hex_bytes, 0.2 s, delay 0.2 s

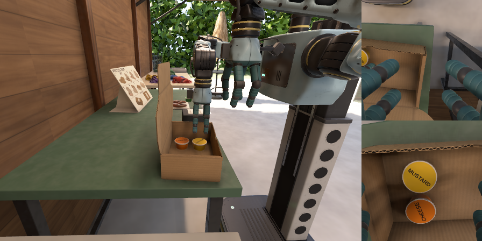R 76 233 599, -1 100 0, -10 0 -99, 112, tips 18 -66 131, 19 66 131, -19 66 131, -19 -67 131. L 140 96 419, 0 100 0, 6 0 -100, 46, tips 19 32 131, 19 -31 131, -19 -31 131, -19 31 131. Base. Camera 1122, 0 35 94, 100 -1 0

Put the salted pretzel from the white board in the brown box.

7465587CB8108009460008008008008008008008008008008008008007FE7FA7FF80080080096C800800800800800800800800800800800800800800800
